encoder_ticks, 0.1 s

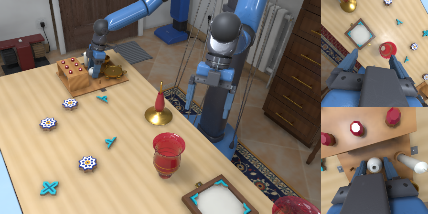R joints 4 11 62 0 -58 1, 532 -247 29, 26 -2 -97, -8 -100 0, 52. L joints 30 13 111 -4 -104 9, 485 464 314, 26 22 -94, 64 -77 0, 94. Torso joints 815. Base. Camera 972 897 843, -46 -61 -64, -83 55 7
2093,2168,2758,2047,1387,2054,52,2388,2191,3316,2007,864,2147,94,815,0,0,2048

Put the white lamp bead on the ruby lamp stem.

2093,2168,2758,2047,1387,2054,47,2388,2191,3315,2007,864,2147,94,815,0,0,2048
